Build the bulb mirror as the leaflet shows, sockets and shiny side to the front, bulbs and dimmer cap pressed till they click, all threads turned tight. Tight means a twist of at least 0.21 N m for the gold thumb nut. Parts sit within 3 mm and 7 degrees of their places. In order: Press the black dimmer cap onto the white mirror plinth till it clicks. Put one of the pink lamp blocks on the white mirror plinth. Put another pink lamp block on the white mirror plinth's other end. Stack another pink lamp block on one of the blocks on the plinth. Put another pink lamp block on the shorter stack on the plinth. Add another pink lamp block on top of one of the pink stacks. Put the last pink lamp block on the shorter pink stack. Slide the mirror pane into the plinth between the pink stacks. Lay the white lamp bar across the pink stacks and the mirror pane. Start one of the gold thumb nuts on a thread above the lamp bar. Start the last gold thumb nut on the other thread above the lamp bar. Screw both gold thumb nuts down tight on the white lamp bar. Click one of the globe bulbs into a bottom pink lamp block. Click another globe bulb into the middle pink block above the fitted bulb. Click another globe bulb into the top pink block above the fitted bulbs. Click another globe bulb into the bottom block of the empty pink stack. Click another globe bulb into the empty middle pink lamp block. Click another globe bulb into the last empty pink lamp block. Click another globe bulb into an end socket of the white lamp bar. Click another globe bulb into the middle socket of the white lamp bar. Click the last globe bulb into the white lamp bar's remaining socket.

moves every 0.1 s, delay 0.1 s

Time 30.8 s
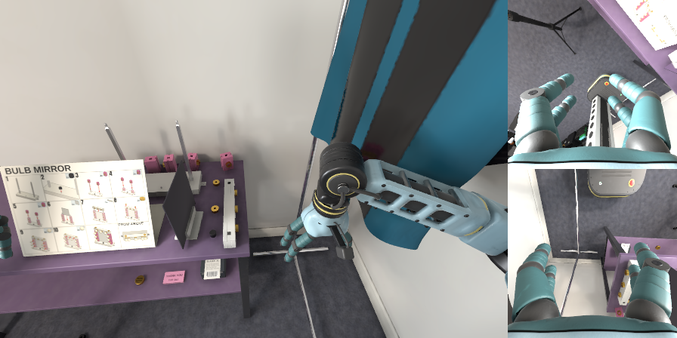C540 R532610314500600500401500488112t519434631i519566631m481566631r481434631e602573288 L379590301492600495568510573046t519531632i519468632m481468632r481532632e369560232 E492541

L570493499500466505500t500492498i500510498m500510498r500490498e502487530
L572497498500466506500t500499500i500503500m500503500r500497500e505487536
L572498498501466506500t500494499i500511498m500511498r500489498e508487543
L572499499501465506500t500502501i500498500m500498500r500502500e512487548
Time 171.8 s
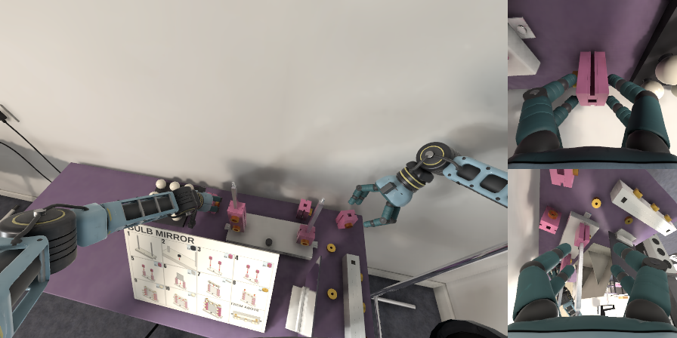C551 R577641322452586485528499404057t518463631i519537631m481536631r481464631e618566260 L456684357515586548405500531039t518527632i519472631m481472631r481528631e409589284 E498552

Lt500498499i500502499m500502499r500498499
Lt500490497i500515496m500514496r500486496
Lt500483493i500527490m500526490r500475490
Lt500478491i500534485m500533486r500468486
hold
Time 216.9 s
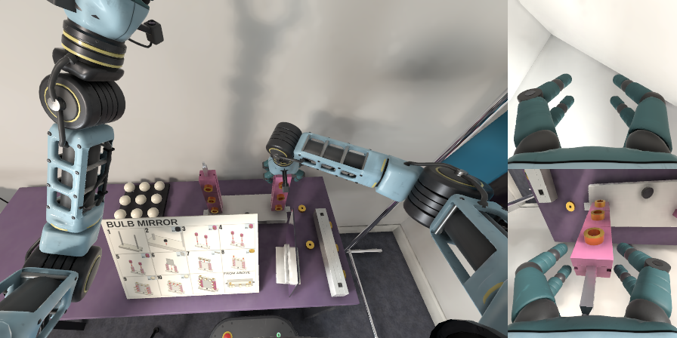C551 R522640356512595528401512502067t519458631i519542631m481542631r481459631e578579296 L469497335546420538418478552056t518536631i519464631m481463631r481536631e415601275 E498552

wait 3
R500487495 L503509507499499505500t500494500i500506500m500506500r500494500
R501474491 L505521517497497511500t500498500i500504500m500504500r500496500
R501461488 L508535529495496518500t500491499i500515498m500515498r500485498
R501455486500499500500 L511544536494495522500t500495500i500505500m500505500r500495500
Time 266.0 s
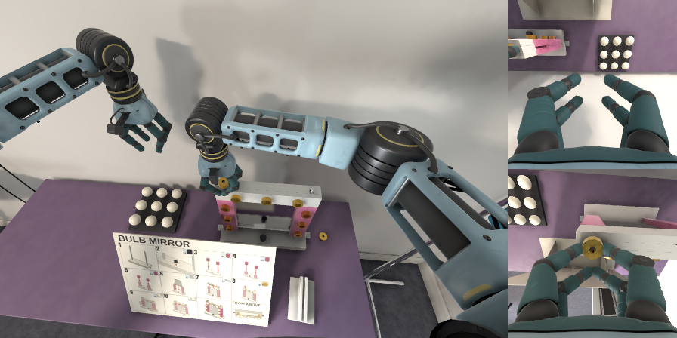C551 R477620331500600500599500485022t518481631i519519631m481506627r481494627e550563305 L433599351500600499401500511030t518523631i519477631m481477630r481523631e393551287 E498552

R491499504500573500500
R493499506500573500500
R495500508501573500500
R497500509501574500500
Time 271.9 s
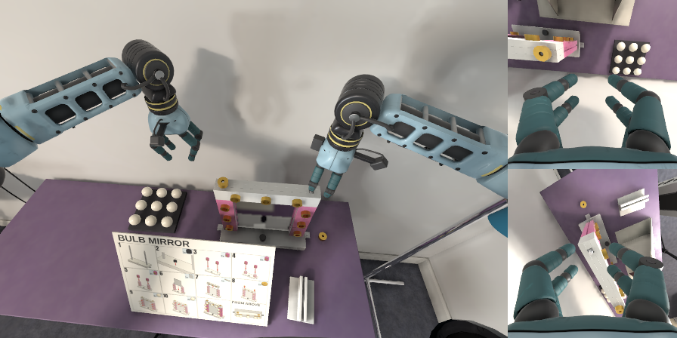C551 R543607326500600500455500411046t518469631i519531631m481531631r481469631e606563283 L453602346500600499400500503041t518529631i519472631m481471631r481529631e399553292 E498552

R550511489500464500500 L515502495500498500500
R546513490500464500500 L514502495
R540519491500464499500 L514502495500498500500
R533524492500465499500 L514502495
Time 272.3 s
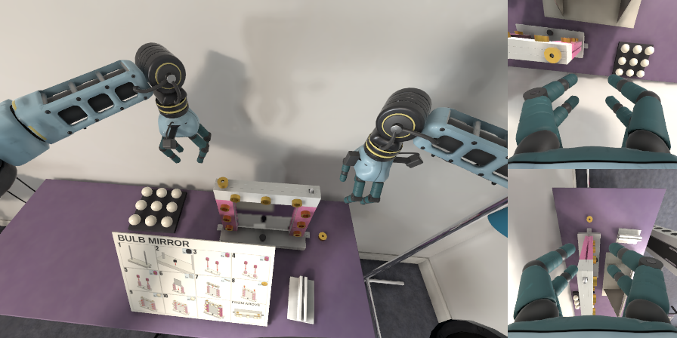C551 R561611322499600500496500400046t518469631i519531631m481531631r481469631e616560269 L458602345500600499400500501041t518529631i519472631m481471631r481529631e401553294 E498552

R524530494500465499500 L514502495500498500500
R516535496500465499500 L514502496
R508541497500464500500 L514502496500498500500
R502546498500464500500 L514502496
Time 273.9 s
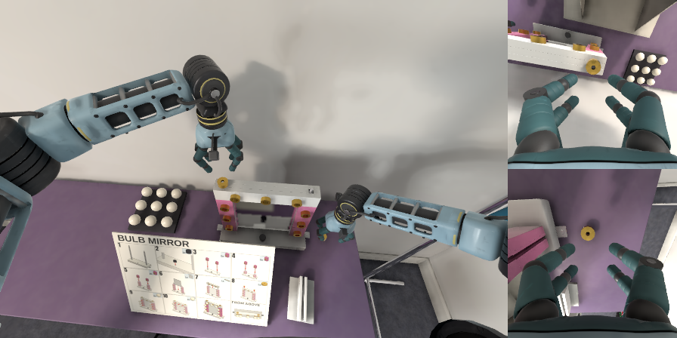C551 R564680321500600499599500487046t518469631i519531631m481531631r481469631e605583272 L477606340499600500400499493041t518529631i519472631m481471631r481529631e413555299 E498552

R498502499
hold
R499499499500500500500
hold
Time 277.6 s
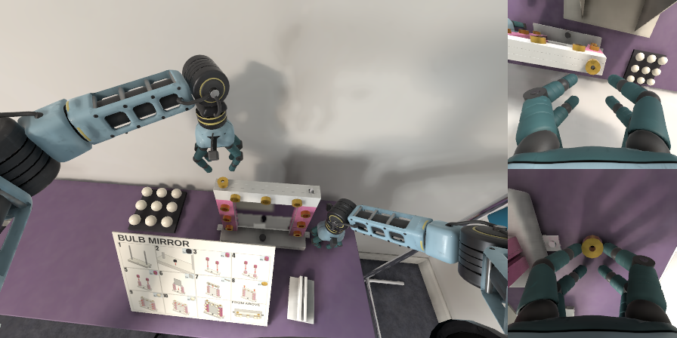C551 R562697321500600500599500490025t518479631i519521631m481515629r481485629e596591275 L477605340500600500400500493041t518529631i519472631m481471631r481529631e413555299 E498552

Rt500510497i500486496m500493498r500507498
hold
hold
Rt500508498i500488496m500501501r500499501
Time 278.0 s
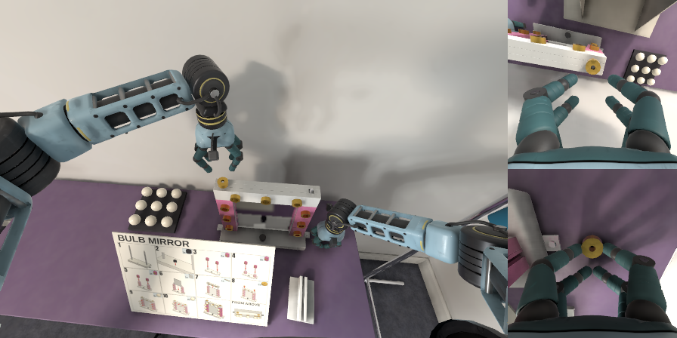C551 R562697321500600500599500490024t518480630i519521631m481508627r481492627e596591274 L477605340500600500400500493041t518529631i519472631m481471631r481529631e413555299 E498552

Ri500487496
Rt500506499i500489497m500503502r500497502
Rr500497501
hold
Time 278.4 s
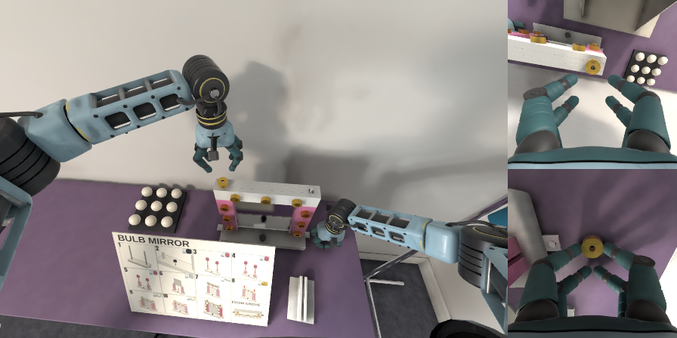C551 R562697321500600500599500490025t518480631i519521631m481510628r481490628e596591274 L477605340500600500400500493041t518529631i519472631m481471631r481529631e413555299 E498552

Rm500501500r500499500
R500498499 L499500499
R500487499 L499504499500498500500
R500472499e514484501 L498508499500496500500
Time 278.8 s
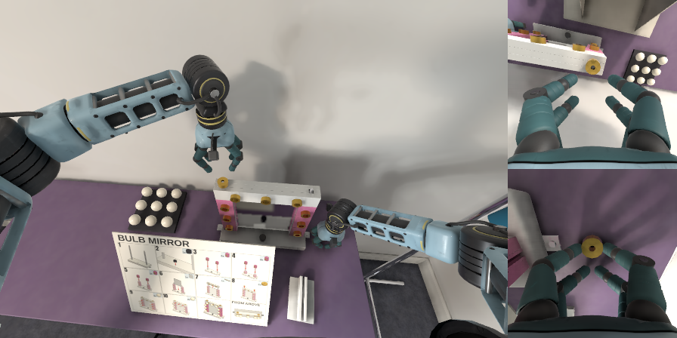C551 R562697321500600500599500490025t518480631i519521631m481511629r481489628e596591274 L477606340500600500400500493041t518529631i519472631m481471631r481529631e413555299 E498552

R501456499500499500500 L498511498500494500500
R502445499500497500500t500508497i500488496m500499499r500501499 L498512498501494499500
R506436499500494500500i500487496m500497499r500503499 L498513498501494499500
R510431499500491500500t500509497i500485495m500496498r500504498 L498513498500494500500
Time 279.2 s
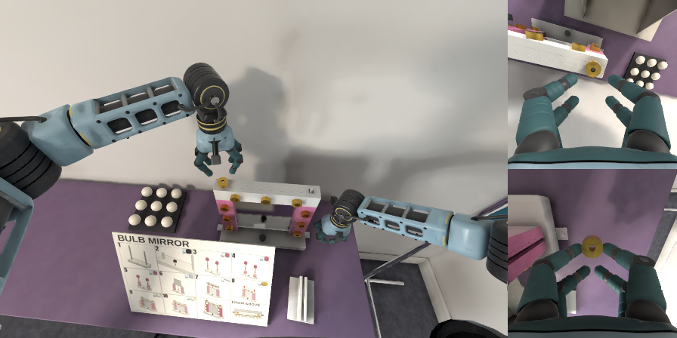C551 R562682321500600501600500492025t518480631i519521631m481510628r481490628e603584273 L477609340500600500401500487041t518529631i519472631m481471631r481529631e412556299 E498552

R512428499499486500500m500497499r500503499 L498512498500495500500
R513426499499482500500 L498511498500496500500
R511428499499476500500 L498510499501497500500
R508430500499471500500 L498509499
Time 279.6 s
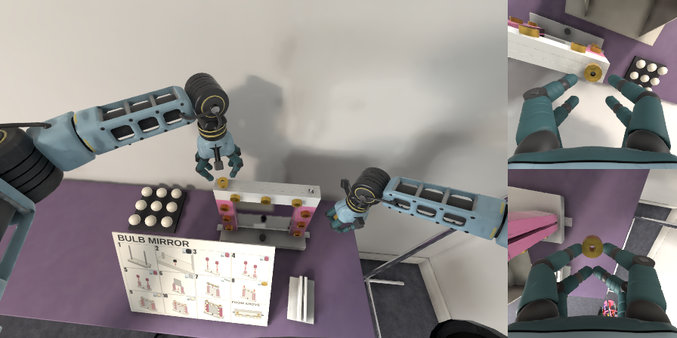C551 R567657321500600501600500508024t518480630i519521631m481508627r481492627e612572269 L476614340500600500402500481041t518529631i519472631m481471631r481529631e412558298 E498552

R505436500499467500500 L499509499500499500500
R503440501499466499500 L499508499
R503443501499465499500 L499508499
R502445501499465500500 L499508499
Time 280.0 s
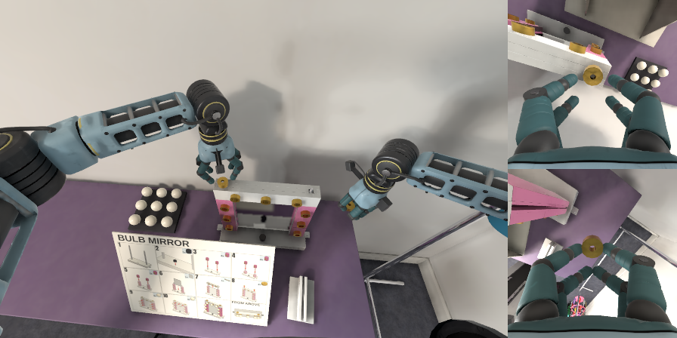C551 R569635321500600501589499545024t518480630i519521631m481508627r481492627e617563264 L476617340500600500402500479041t518529631i519472631m481471631r481529631e412560298 E498552

R501447501499465500500 L499508498
R499449502499465500500 L499507498
R495455503500465500500
R491462504499465500500 L499502499
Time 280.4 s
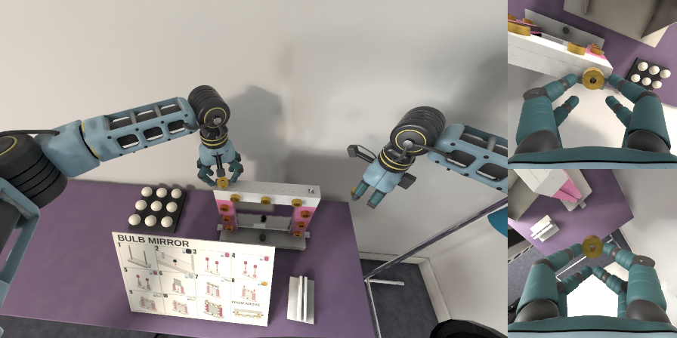C551 R569617322500600500563500577024t518480630i519521631m481508627r481492627e619558263 L476620340500600500402500480041t518529631i519472631m481471631r481529631e412561298 E498552

R485471505499465500500
R481477506500465500500e491497519
R476486507500465500500e488498523
R472492507500465500500
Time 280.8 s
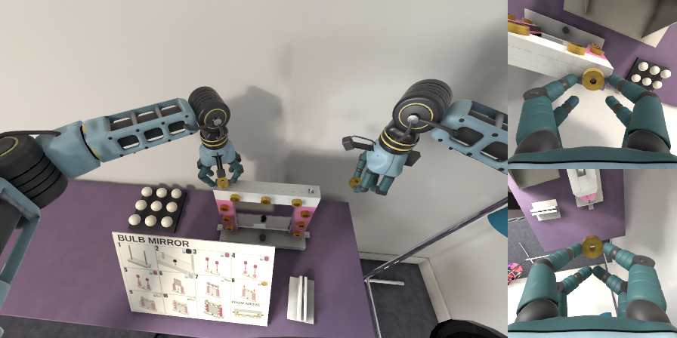C551 R564607324500600500526500597024t518480630i519521631m481508627r481492627e617557267 L476620340500600500402500480041t518529631i519472631m481471631r481529631e412561298 E498552

R468496508500465500500
R467498508500466500500
R467499509500466500500
R468499509501466500500
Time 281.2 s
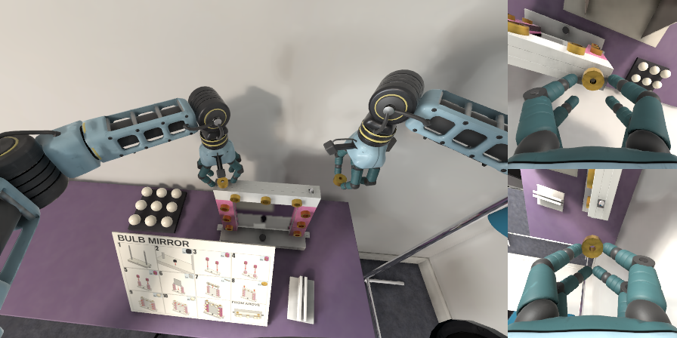C551 R554606328500600500484500599024t518480630i519521631m481508627r481492627e612557276 L476620340500600500402500480041t518529631i519472631m481471631r481529631e412561298 E498552

R469499508501467500500
R471499507501470500500
R476499505500476500500
R482499504500482501500
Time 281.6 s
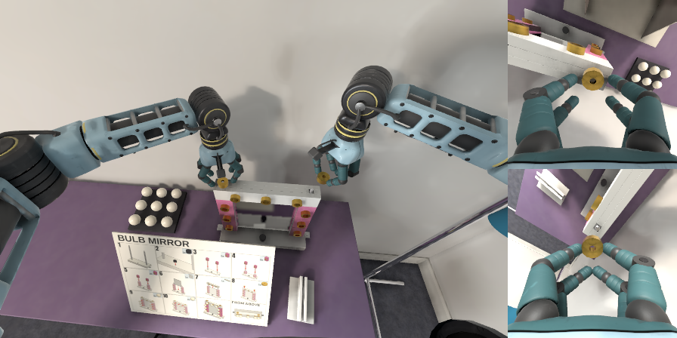C551 R544606331500600500448500585024t518480630i519521631m481508627r481492627e605558284 L476620340500600500402500480041t518529631i519472631m481471631r481529631e412561298 E498552

R489499502500489501500
hold
Rt500506499i500489497m500504502r500497502
Rt500503500i500492498m500507503r500493503
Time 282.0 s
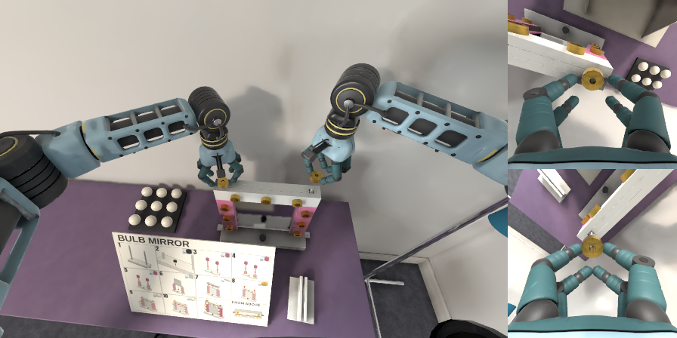C551 R540606332500600500437500578024t518480630i519521631m481508627r481492627e602559287 L476620340500600500402500480041t518529631i519472631m481471631r481529631e412561298 E498552

Rm500506502r500494502
Rt500505499i500493498
hold
hold
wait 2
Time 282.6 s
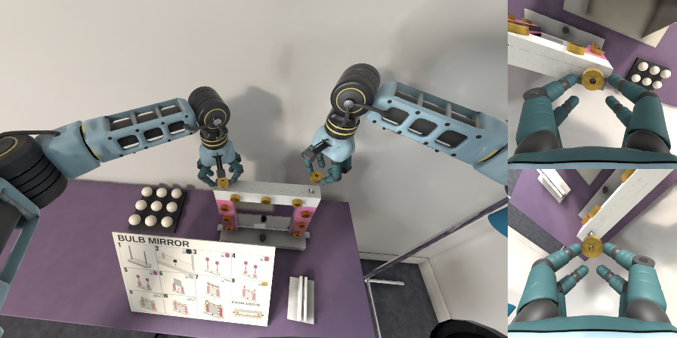C551 R540606332499600500437500578025t518479631i519521631m481514629r481486629e602559287 L476620340500600500402500480041t518529631i519472631m481471631r481529631e412561298 E498552

R500510499500495499500
R500520499500491499500
R500527500501489499500
R499526500501490500500i500492498r500501500
R500522499t500506498i500491497m500498499r500502499
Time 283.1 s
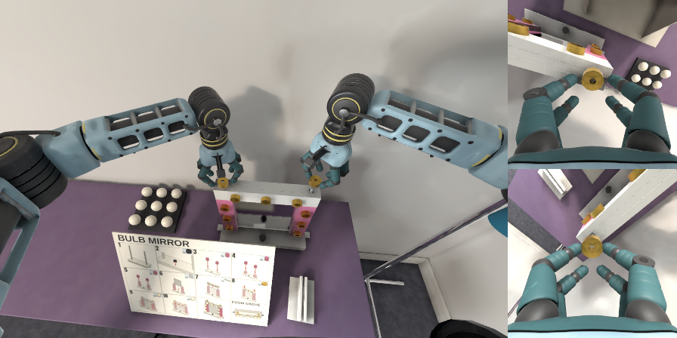C551 R540611333500600500431500573025t518479631i519521631m481514629r481486629e602561287 L476620340500600500402500480041t518529631i519472631m481471631r481529631e412561298 E498552

R499516499t500507498i500489497m500497499r500503499
R500513499t500508497i500488496m500496498r500504498
R499511499r500503499
Rt500505499i500492498m500502501r500498501
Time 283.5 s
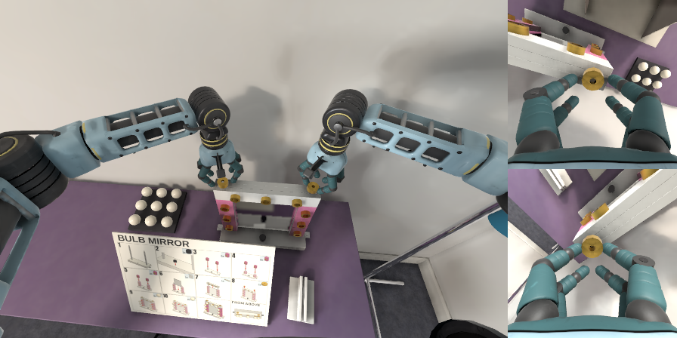C551 R540618333500600500428500569025t518480631i519521631m481512629r481489628e602563287 L476620340500600500402500480041t518529631i519472631m481471631r481529631e412561298 E498552

hold
R500501498i500490497m500502501r500498501
Rt501506498i500489496m500499499r500501499
Rt501507498i500488496m500497499r500503499
Rt500510497i500484495m500493498r500507498 Lt500495500i500506500m500505500r500494500
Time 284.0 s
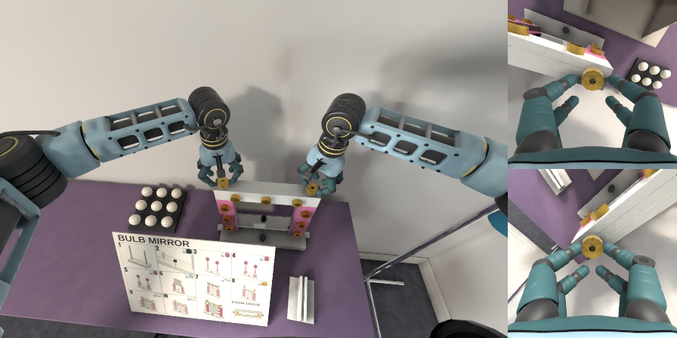C551 R540620333500600500428500569024t518480631i519521631m481512629r481488629e602564287 L476620340500600500402500480041t518529631i519472631m481471631r481529631e412561298 E498552

R500501498500503500500t500515495i500476491m500486494r500513494 L500499499500503500500t500489500i500512500m500511500r500488500
R501501497500509500500t500517494i500473489m500485493r500514493 L501499499500509500500t500489500i500512500m500511500
R502501495500521500500i500473488m500489494 L503500499500521500500i500505500m500509500r500495500
R503501493500534500500 L505500499500534500500t500501500i500499500m500504501r500495500
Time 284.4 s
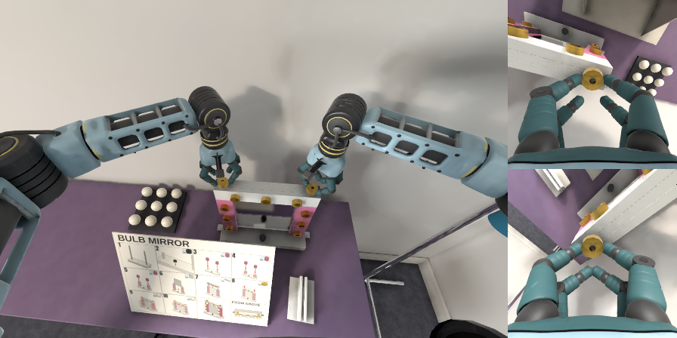C551 R541620333500600500432500573023t518481631i519520631m481505627r481494627e602564286 L476620340500600500401500486026t518521631i519479632m481481631r481519631e412561298 E498552

R503501490500550499500i500473488 L507500497500549499500t500498499i500504499m500499500r500499500
R502501488500562499500 L509499496501560499500t500492498i500514496m500508497r500490497
R501500486500569500500 L509499494501567499500t500485495i500523491m500518492r500482492
R499500486500571500500 L508499492501569500500t500481493i500527488m500523489r500477489
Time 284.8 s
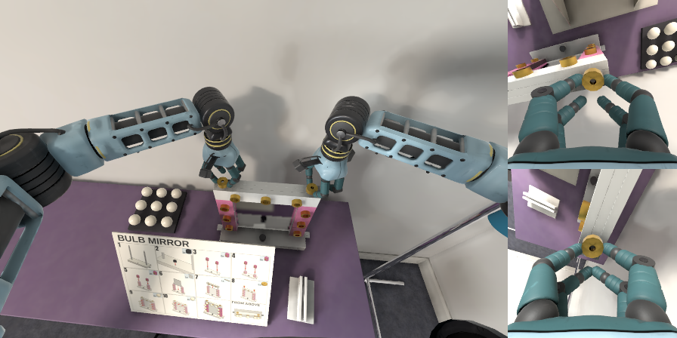C551 R542620330500600500485500599023t518481631i519520631m481505626r481494627e603565285 L479620340500600500410500543023t518520631i519481631m481486630r481513630e414561299 E498552

R496500487500572500500e501502498 L507499490500570500500m500516492r500484492e503493502
R493500488500572500500 L505499489500570500500t500481493i500527488m500512494
R491500489500573500500 L503499488500570500500r500488494
R489500491500573500500 L501498487500570500500
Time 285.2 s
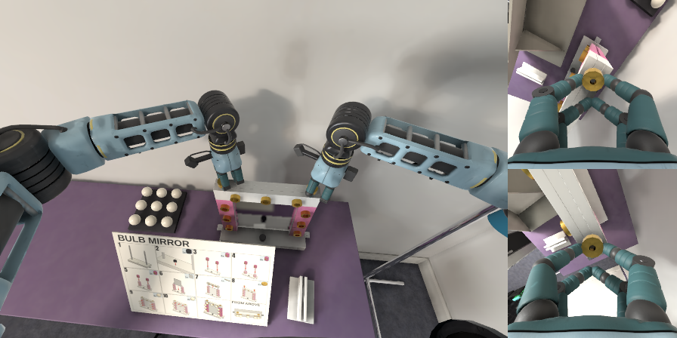C551 R541620326500600500564500577022t518481631i519520631m481505626r481494627e604566283 L481621337500600500472500596022t518520631i519482631m481494626r481505626e415559299 E498552

R488500494500573500500 L499499487500570500500
R487500496500572500500 L497499488500570500500
R487500499500572500500 L494499489500570500500
R488500502500572500500 L493499490500570500500
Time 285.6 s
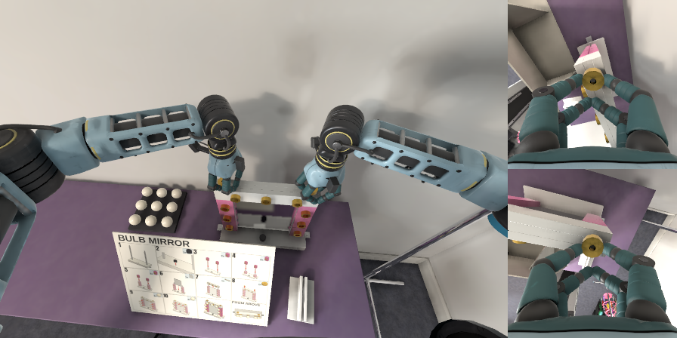C551 R537620324500600500600500501022t518481631i519520631m481505626r481494627e603568284 L481621333500600500553500585022t519520631i519482631m481494627r481505627e413558299 E498552

R489500504500573500500 L491499492500571500500
R490500506500573500500 L490499494500571500500
R492500508500573500500 L489499496500570500500
R495500509500572500500 L489499498500570500500
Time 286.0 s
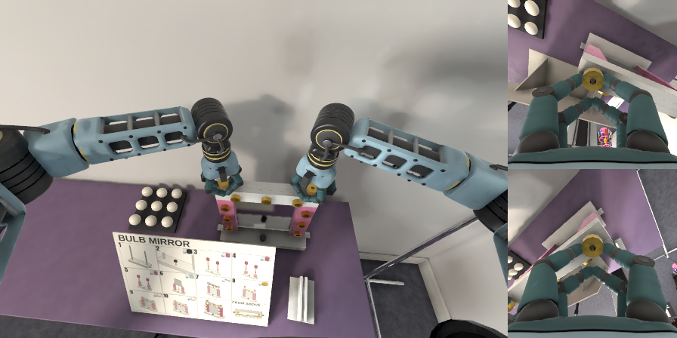C551 R533620326500600500566500425022t518481631i519520631m481505626r481494627e599571286 L478621331500600500599500517021t519519631i519482631m481494627r481505627e410557298 E498552

R497500510500571500500 L489499500500570500500
R500500511500571500500 L490499502500570500500
R503500510500572500500 L491499504500570500500
R505500509501572500500 L493499506501570500500e499494500
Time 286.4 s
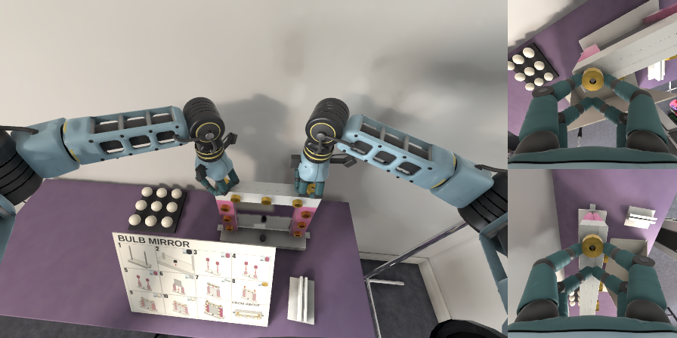C551 R532620330500600499486499401022t518481631i519520631m481505626r481494627e596574288 L474621332500600500578500438021t519519631i519482631m481494627r481505627e407556296 E498552

R507500508501572500500 L495499507501570500500
R509500506500572500500 L496498508500570500500
R511500504500572500500 L499498509500571500500
R512500502500572500500e502505496 L501499509500571500500
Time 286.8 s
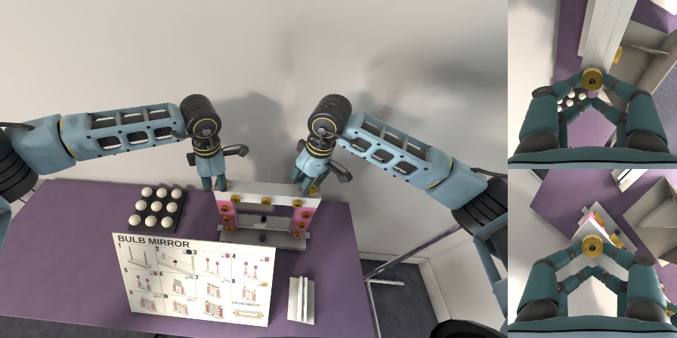C551 R534620333500600500416500446022t518481631i519520631m481505626r481494627e595577287 L473621335500600500506500400021t519519631i519481632m481494627r481505627e407555296 E498552

R512500499500571500500 L503499508501571500500
R512500497500567500500 L504499507501566500500
R508500496500548500500 L504499504500547500500
hold
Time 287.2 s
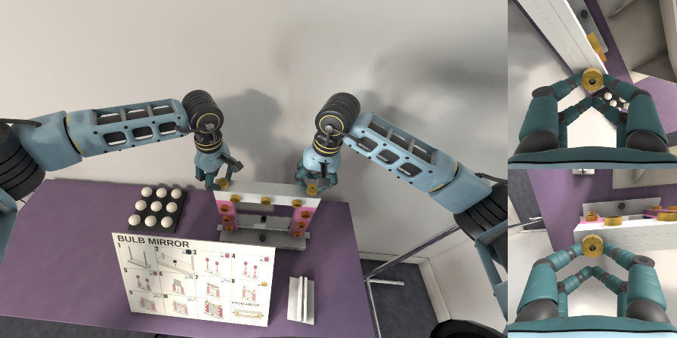C551 R538620334500600500403500526022t518481631i519520631m481505626r481494627e596578285 L474621338500600500431500427021t518519631i519481632m481494627r481505627e409554297 E498552

L500499499500508500500
hold
hold
R497500498500490500500t500512495i500480492m500493496r500508496 L498498497500490500500t500487495i501522491m500509495r500491495
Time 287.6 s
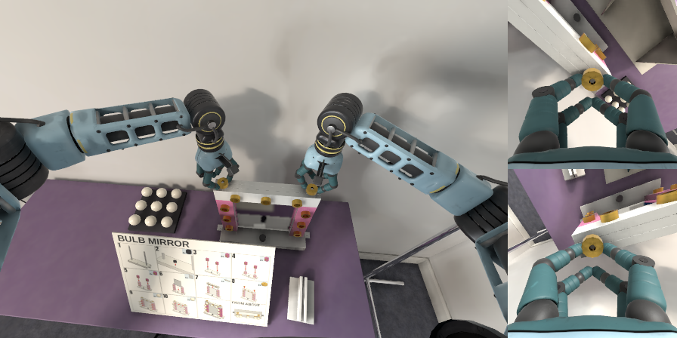C551 R539620334500600500408500539022t518481631i519520631m481505626r481494627e596579284 L474621339500600500422500437021t518519631i519481632m481494627r481505627e410554298 E498552

R496499498500478500500t500504499i500493498m500497499r500503499 L497498496500478500500t500495499i500508498m500503499r500497499
R492498498500458500500t500499500i500501500m500501500r500499500 L495497493500459500500t500501500i500499500m500499500r500501500
R490498497500441500500t500497500i500503500m500503500r500497500 L495497490500443500500t500503500i500497500m500497500r500503500
R488498495500431500500t500495500i500504500m500505500r500495500 L496497488500432500500t500505499i500495499m500495500r500505500
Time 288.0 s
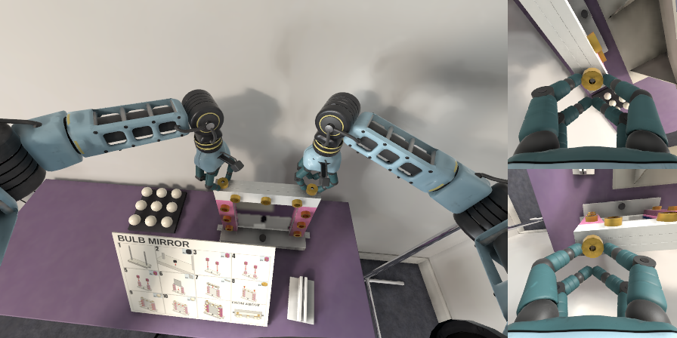C551 R537620334500600500400500509026t518480631i519522631m481507627r481493627e596578285 L473620338500600501445500416025t518520631i519479632m481492627r481506627e409554297 E498552

R489498494501427500500t500491500i500508500m500515503r500485503 L497498487500428500500t500510500i500492499m500486503r500515503
R490498493500427500500t500494500i500504500m500516503r500484503 L500499488500427500500t500506500i500493499m500485503r500517503e496499498
R491499491500427500500t500497500m500514503r500486503 L502499488500427500500t500502500i500497499m500486503r500514503
R494499489500427500500m500509502 L506499489500427500500r500509502
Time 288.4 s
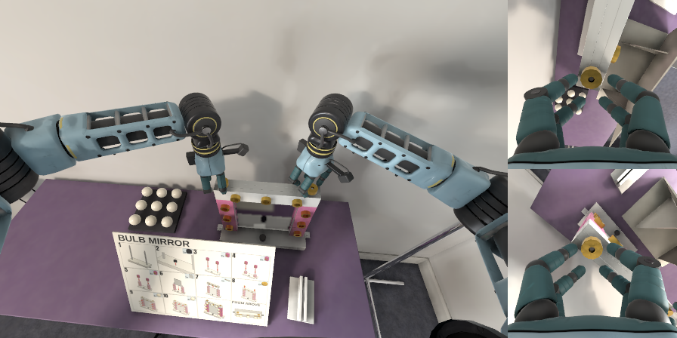C551 R534620333500600500422500438039t518472631i519527631m481518629r481482629e595576288 L473620335500600500517501401040t518528631i519472631m481482629r481518629e407555297 E498552

R496500487500427500500r500495501 L507500490500427500500i500501500m500495501r500505501
R499499487500426500500 L510500492500427500500
R501499487500426500500 L510500494500427500500r500502500
R503499488500426500500m500501500 L511499497500427500500
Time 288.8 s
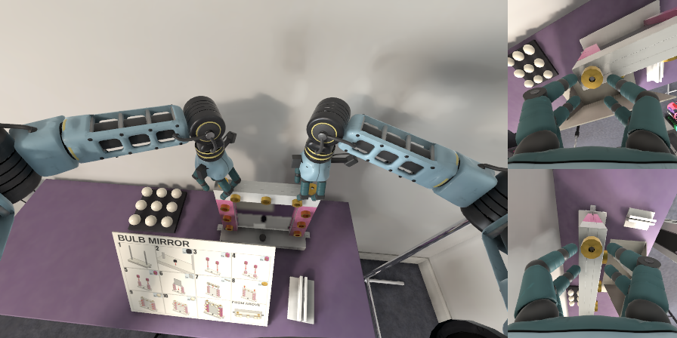C551 R532619329500600500509500400039t518472631i519527631m481526631r481473631e596573288 L475620331499600500591501459040t518528631i519472631m481474631r481526631e407555297 E498552

R505500489500427500500 L511499499500427500500m500499500
R507500491500427500500 L511499501500427500500e511500505
R510500492500427500500 L510500503500427500500e510502504
R511499495499427500500 L509499506501427500500e510502504
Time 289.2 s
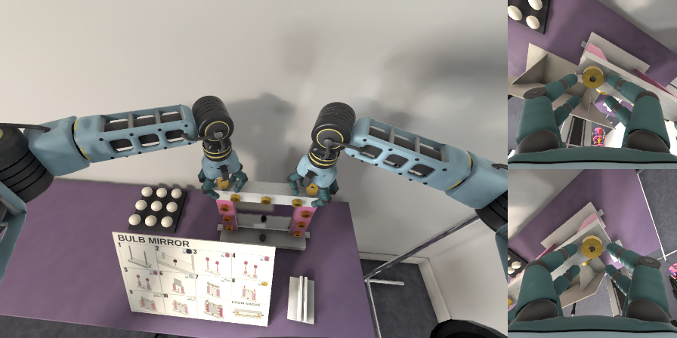C551 R534620325500600500583500444039t518472631i519527631m481527631r481473631e599571286 L479619331500600499590501544039t518528631i519472631m481473631r481527631e410557298 E498552

R511499497499427500500 L507500508501427500500e511505504
R511499500500427500500 L504499510501427500500e508502503
R510499502500426500500 L502499510500427500500
R509499504500426500500 L499500510500427500500
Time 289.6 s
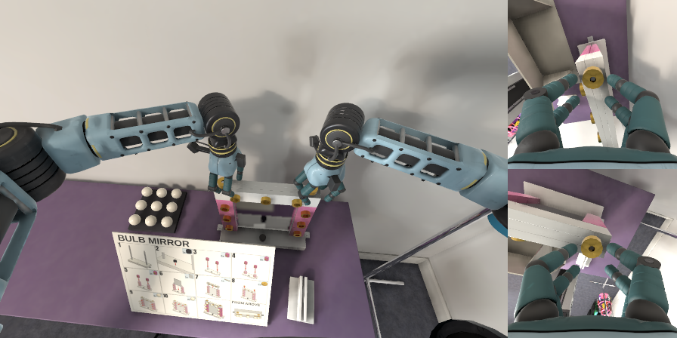C551 R538619325500600500596500528039t518472631i519527631m481527631r481473631e602568285 L482620334500600500523500597039t518528631i519472631m481473631r481527631e414557299 E498552

R508500506500427500500 L497500510500427500500
R506499508500427500500 L495500509500427500500
R504499510500427500500 L493499508500427500500
R502500510500426500500 L491500506501427500500
